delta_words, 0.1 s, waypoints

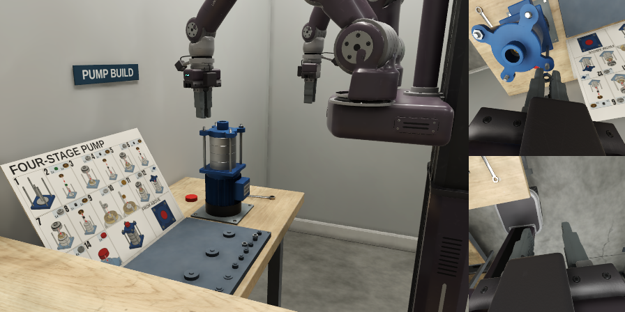R 265 137 1301, -1 100 0, 37 0 93, 44. L -88 150 1037, 1 100 0, -78 1 -63, 12. Base. Camera 1180, 0 26 97, 100 0 0

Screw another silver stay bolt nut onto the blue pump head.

R near 1 L right 1 down 26 near 1 cw 1 close 4 B500500500
